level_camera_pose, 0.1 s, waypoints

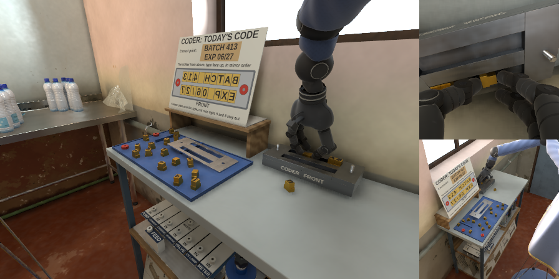R 294 263 570, 24 93 29, -49 -14 86, 21, tips 0 -23 177, 15 21 178, -15 21 178. Base. Camera 320, -1 36 93, 100 2 0
R573566392524593529451486586021t500500500i500500500m500500500 B500500500

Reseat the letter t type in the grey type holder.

R574566392524592529454484587014t500503500i500497500m500497500
